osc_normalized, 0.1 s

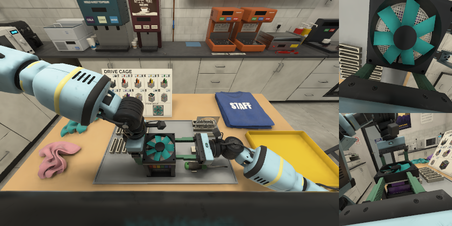R 338 -34 157, -1 100 0, 100 1 1, 60. L 340 109 146, 0 0 -100, -100 0 0, 93. Base. Head 0 46. Camera 116 0 587, 69 0 -72, 0 -100 0

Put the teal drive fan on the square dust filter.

[0.000, 0.000, 0.000, 0.000, 0.000, 0.000, -0.09, 0.000, 0.000, 0.000, 0.000, 0.000, 0.000, -0.69, 0.000, 0.000, 0.000, 0.000, 0.000]
